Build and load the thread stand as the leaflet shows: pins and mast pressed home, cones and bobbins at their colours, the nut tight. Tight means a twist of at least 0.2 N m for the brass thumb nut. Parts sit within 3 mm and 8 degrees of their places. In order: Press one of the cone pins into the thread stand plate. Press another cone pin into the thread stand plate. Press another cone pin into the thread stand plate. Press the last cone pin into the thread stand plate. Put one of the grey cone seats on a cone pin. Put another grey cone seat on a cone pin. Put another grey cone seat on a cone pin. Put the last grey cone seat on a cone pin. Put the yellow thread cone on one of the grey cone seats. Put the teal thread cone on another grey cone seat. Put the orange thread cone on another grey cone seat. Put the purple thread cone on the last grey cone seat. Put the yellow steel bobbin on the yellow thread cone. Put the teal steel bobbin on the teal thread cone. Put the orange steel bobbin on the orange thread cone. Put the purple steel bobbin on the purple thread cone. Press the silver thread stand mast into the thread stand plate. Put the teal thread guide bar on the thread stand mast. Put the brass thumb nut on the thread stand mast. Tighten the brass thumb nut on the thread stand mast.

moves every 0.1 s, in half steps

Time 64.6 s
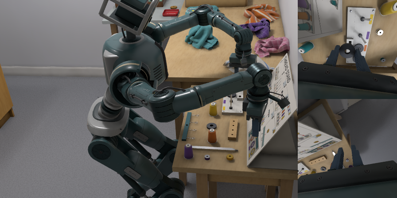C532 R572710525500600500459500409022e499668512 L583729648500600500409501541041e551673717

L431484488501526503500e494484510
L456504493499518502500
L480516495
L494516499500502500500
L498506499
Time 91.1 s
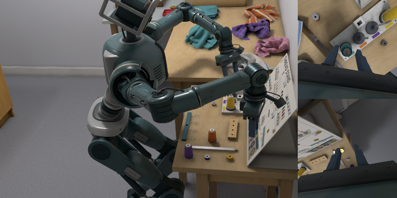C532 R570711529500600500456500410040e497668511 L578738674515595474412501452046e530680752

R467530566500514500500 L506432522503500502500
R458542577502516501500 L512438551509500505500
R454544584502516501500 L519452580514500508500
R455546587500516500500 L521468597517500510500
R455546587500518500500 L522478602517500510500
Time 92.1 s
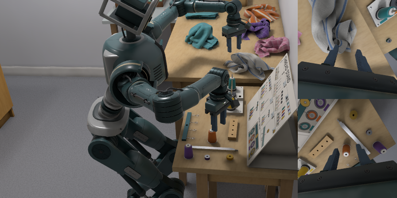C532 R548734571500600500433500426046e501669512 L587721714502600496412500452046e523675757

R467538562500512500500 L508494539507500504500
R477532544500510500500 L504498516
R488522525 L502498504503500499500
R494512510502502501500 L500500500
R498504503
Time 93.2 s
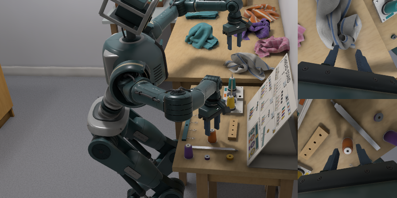C532 R543747581499600500428500431046e509672516 L588720719500600500412500452046e523674757

R500522500
R500510500
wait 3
R498502499500500500491
hold
hold
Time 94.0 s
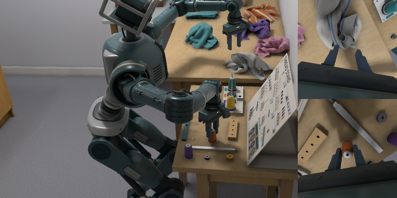C532 R543750581500600500428500431031e510673516 L588720719500600500412500452046e523674757

R500486500
R501468503
R506446510e497468505
R510430522
R519428543
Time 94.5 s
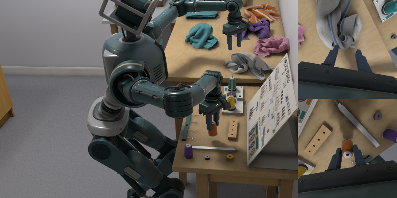C532 R544739583500600500428500431031e509668518 L588720719500600500412500452046e523674757

R527436566
R534452582
R537464588498500499500
R539476594e563470584
R539482596e558476588
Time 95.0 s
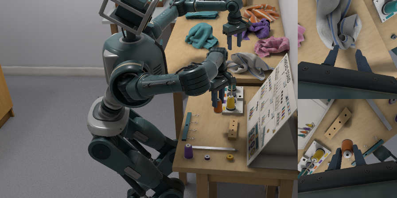C532 R552728602500600499428499431031e525659536 L588720719500600500412500452046e523674757

R540484594e552484587
R539484594e544490588
R540484594
R540484594
R539484596
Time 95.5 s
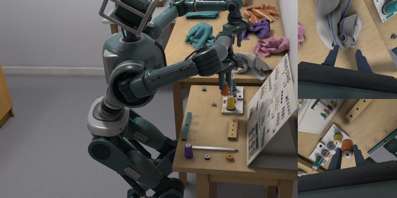C532 R563723630499600500428499431031e537656560 L588720719500600500412500452046e523674757

R538484595
R539486594
R537490588
R533500579
R529506567499502497500
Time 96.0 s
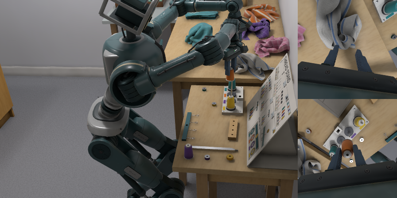C532 R572720654499600500428499431031e541660586 L588720719500600500412500452046e523674757

R521516544
R512520523501500498500
R505512507
R502504501
hold
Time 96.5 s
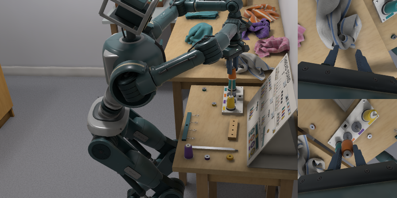C532 R575723661500600500427500431031e541663593 L588720719500600500412500452046e523674757

hold
R498504499
R498510499502500501500e499498497
R500516500
R500522500
R500532500
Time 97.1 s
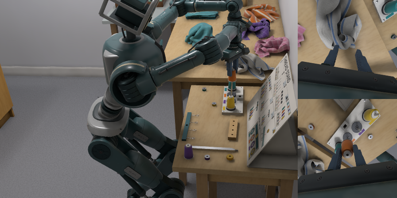C532 R575726661500600501427500431031e542664593 L588720719500600500412500452046e523675757

R500540500
R500552500
R500560500
R500552500
R498540499
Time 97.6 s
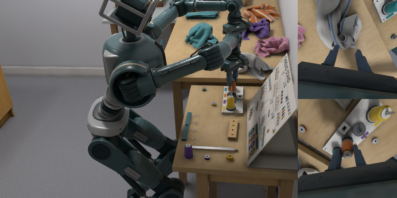C532 R575740661499600501427500431031e543670593 L588720719500600500412500452046e523675757

R500528500
R500520500
R500510500
hold
R500502500
hold
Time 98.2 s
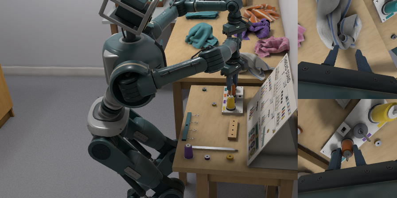C532 R575744661500600501427500431031e544673594 L588720719500600500412500452046e523675757

R500502500500500500516
hold
hold
hold
hold
hold
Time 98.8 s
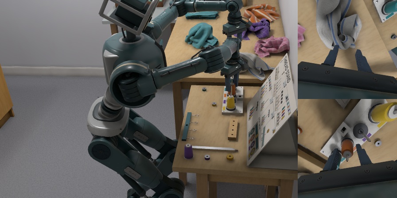C532 R575745661500600501427500431047e544673594 L588720719500600500412500452046e523675757

R500484500
R500464500
R499438497500502500500
R494424487498506499500
R477434459497522498500
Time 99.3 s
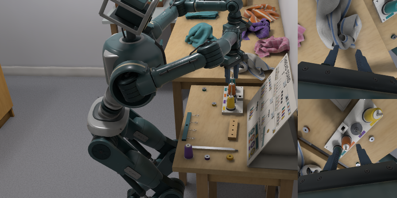C532 R574731659500600500425500434047e543667592 L588720719500600500412500452046e523675757

R462458430496540495500e487440430
R452486410495550497500
R446504405492554498500
R445512402492554498500
R445512402492554498500
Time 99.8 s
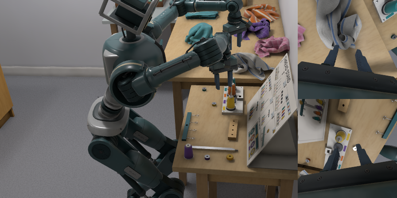C532 R561729635503600494403501475047e538654571 L588720719500600500412500452046e523674757

R444514401491556500500e469470429
R443514403490556501500e466472435
R443512403492554502500e463478433
R444512404492554502500e461482432
R444514404492554502500e458488432
